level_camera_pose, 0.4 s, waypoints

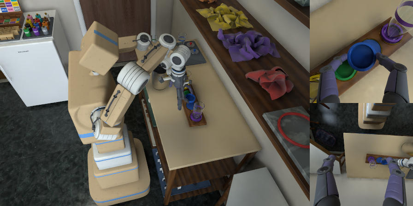R 109 772 686, 0 100 0, -24 0 97, 126, tips 0 -74 146, 0 74 147. L 262 1135 995, 55 80 -25, -41 0 -91, 68, tips 0 44 146, 0 -41 146. Base. Camera 1205, 1 77 64, 100 -2 0
R527693421500600500476500597126t500500500i500500500 L566784499555580475459500409068t500500500i500500500 B500500500

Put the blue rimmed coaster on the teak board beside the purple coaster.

L568786493555580475459500409053t500485498i500522497
